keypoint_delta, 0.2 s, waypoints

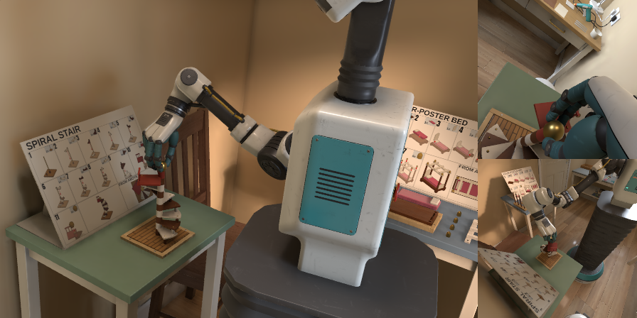R -137 643 1307, 0 100 -1, -59 -1 -80, 19, tips 15 30 124, 24 62 126, 7 64 125, -10 40 63, -21 40 58. Base. Camera 872, 4 42 91, 99 -10 0

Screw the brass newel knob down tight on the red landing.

R499500500499500481504501519t501514496i498491497m499492497r500500497l501500498 B500500500
